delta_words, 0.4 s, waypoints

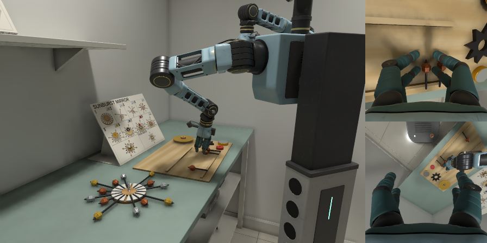R 283 21 1196, 0 100 0, -93 0 -36, 112, tips 19 -66 131, 19 66 131, -19 66 131, -19 -66 131. L 99 426 1187, -9 96 25, 36 -20 91, 24, tips 19 20 131, 19 -20 131, -19 -20 131, -19 20 131. Base. Camera 464, 0 24 97, 100 -1 0

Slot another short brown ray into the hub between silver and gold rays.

R right 0 tipaway 0i500500500m500500500r500500500 L right 1 down 8 away 2 tipaway 0 close 10t500495500i500505500m500505500r500495500 B500500500
